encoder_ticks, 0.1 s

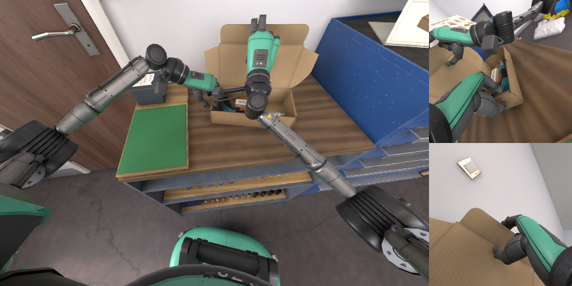R joints 54 14 -53 93 -69 -50 89, 688 7 988, 98 4 -19, 19 1 98, 43, tips 15 28 123, 24 89 125, 6 81 125, -10 40 63, -21 39 56. L joints 66 47 -49 93 99 -65 -49, 566 119 830, 8 -20 -98, -20 96 -22, 5, tips 15 -35 124, 24 -53 126, 6 -57 126, -10 -40 64, -21 -39 58. Torso joints 153. Base. Head 12 42. Camera 183 17 1179, 54 15 -83, 20 -98 -5
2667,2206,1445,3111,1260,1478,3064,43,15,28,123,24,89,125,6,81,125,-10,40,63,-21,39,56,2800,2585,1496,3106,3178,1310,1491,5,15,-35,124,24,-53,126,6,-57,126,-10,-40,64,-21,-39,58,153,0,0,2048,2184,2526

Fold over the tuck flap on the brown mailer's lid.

2667,2205,1440,3095,1245,1479,3082,26,15,25,124,24,80,126,6,75,125,-10,40,61,-20,40,54,2802,2584,1496,3102,3179,1307,1489,0,17,-51,118,22,-42,122,6,-48,122,-10,-40,61,-20,-40,55,152,0,0,2048,2184,2526
